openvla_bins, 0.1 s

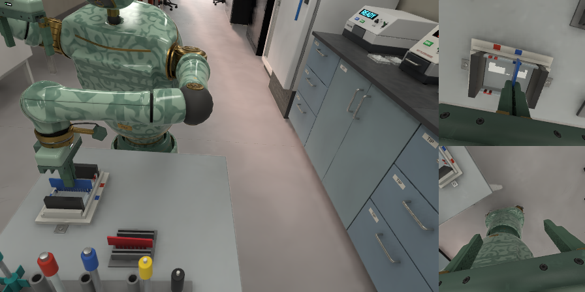R -517 -273 720, -13 79 60, -97 -23 10, 110. L -357 82 631, -12 79 60, 6 61 -79, 2. Base. Camera 559, 13 -79 -60

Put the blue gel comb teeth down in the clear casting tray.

128 128 128 128 128 128 255 128 129 129 128 128 128 0 128 128 128
